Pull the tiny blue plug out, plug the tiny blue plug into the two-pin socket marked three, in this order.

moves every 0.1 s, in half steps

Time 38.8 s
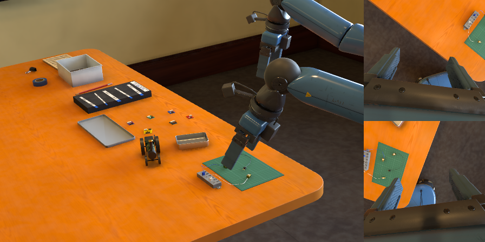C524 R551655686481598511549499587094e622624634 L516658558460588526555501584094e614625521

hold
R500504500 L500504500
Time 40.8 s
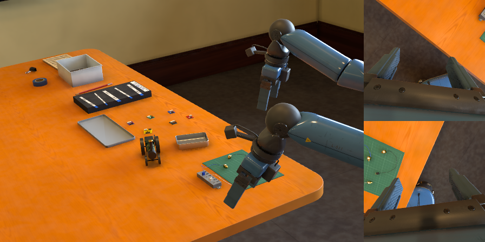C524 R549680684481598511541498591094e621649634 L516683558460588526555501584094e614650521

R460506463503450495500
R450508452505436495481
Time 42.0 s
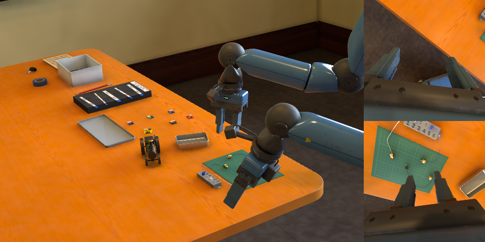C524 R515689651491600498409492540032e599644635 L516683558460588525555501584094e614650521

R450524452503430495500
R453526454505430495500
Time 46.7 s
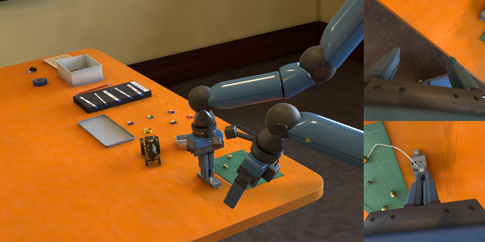C524 R499710632500600500413500451007e576632629 L516683558460588526555501584094e614650521

R502506500
R502508500
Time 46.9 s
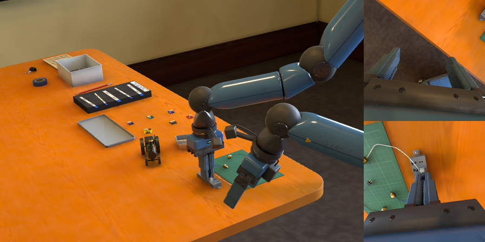C524 R499711632500600500413500451007e576632629 L516683558460588526555501584094e614650521

R500510500
R500510500
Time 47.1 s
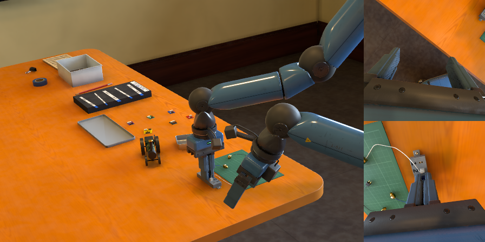C524 R499712632500600500413500451007e576632629 L516683558460588526555501584094e614650521

hold
hold
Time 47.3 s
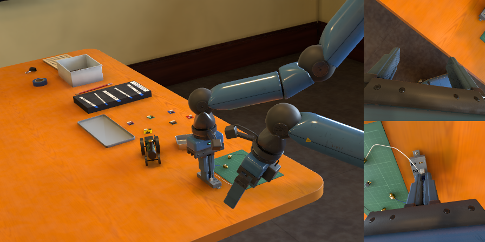C524 R499712632500600500413500451007e576631629 L516683558460588526555501584094e614650521

R502502500
R502500500
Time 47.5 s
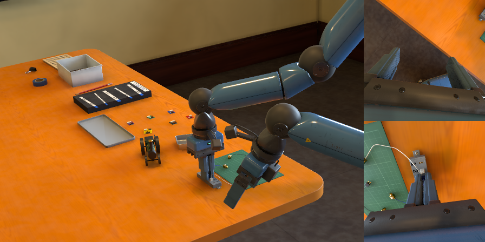C524 R499712632500600500413500451007e576632629 L516683558460588526555501584094e614650521

hold
hold
R500500500500500500512
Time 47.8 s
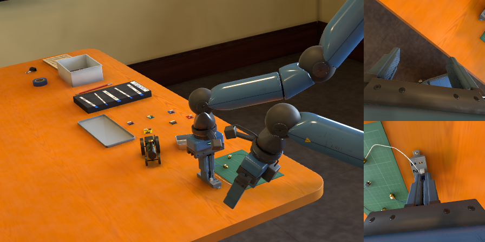C524 R499712632500600500413500451007e576632629 L516683558460588526555501584094e614650521

hold
hold
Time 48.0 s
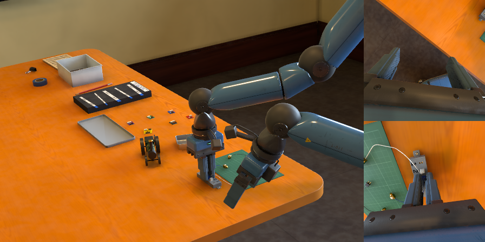C524 R499712632500600500413500451019e576632629 L516683558460588526555501584094e614650521

hold
R500496500
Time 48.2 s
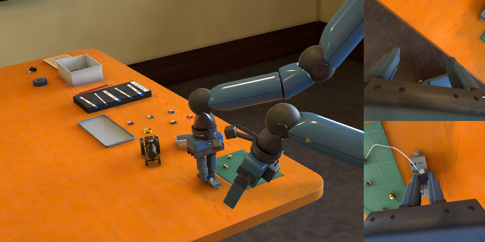C524 R499712632500600500413500451019e576632629 L516683558460588526555501584094e614650521

R500480500
R502462500500500500531
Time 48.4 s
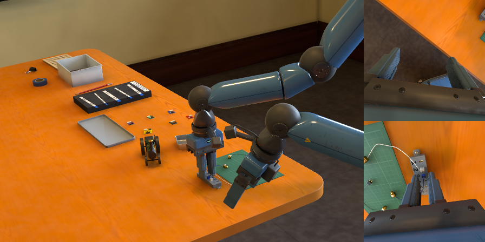C524 R499710632500600500413500451019e577632629 L516683558460588526555501584094e614650521

R502440500
R500424500
